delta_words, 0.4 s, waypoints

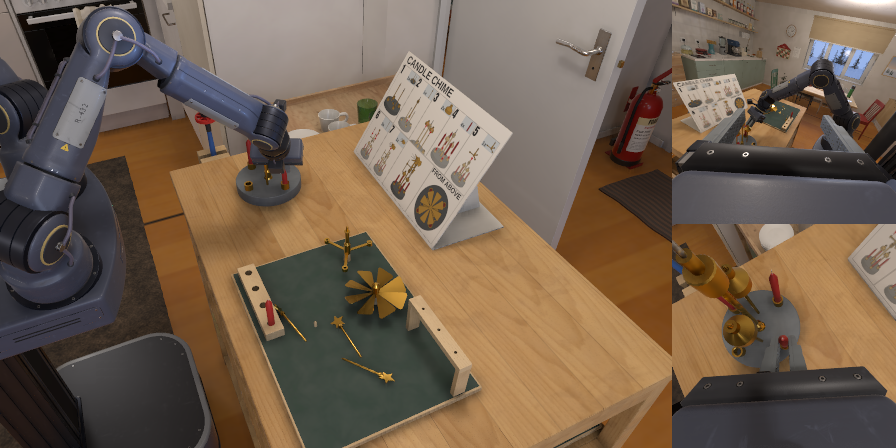R -135 732 1031, 3 83 56, 100 0 -4, 12. L -520 368 1196, 71 9 -70, -69 -13 -72, 110. Base. Camera 827, -1 66 75, 100 1 0

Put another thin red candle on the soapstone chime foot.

R down 3 tipaway 0 open 10 L right 1 near 1 tipaway 0 B500500500
